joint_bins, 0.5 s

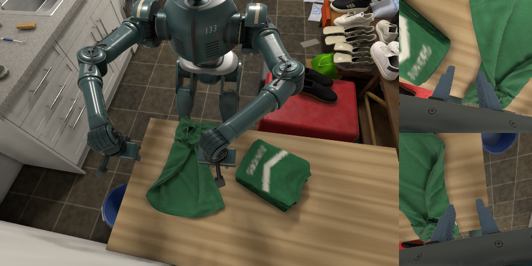R joints 104 16 -107 51 -67 96 32, 577 -152 1002, -15 0 -99, 1 -100 0, 35. L joints 104 21 -104 64 -73 96 43, 552 157 995, -13 6 -99, 4 -100 -7, 36. Torso joints 366. Base. Camera 837 200 1738, -46 -16 -87, -19 98 -8

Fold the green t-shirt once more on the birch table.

128 128 128 128 128 128 128 80 124 128 133 95 134 135 94 83 128 128 128 128
